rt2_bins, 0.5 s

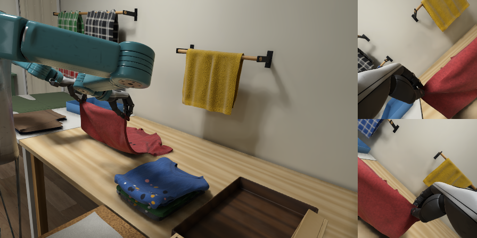R 495 -157 183, 36 0 -93, 93 0 36, 0, tips 16 43 123, 20 57 125, 4 56 124. L 496 150 182, 36 0 -93, -93 1 -36, 0, tips 17 -42 123, 22 -56 125, 4 -56 125. Base. Camera -112 -892 462, 76 58 -28, 62 -78 8

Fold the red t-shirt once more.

0 87 128 87 127 141 128 255 128 128 128 128 128 128 128 128 128 86 128 87 127 141 128 255 128 128 128 128 128 128 128 128 128 128 128 128
